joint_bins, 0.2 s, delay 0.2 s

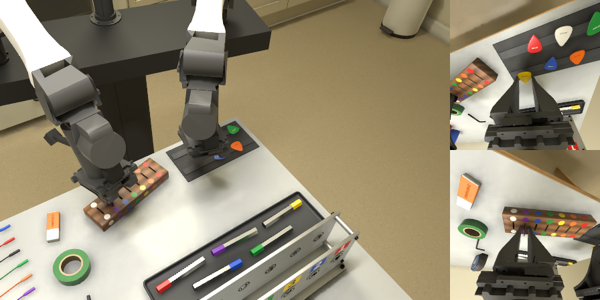R joints 18 53 58 49 87 -8, 554 -134 40, 30 15 -94, -46 89 0, 14. L joints 26 63 37 70 92 23, 513 70 43, 16 -3 -99, 4 100 -3, 26. Camera 1039 -135 709, -58 30 -76, 39 92 6

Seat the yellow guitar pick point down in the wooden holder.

131 110 150 109 124 153 46 122 115 150 115 106 169 84
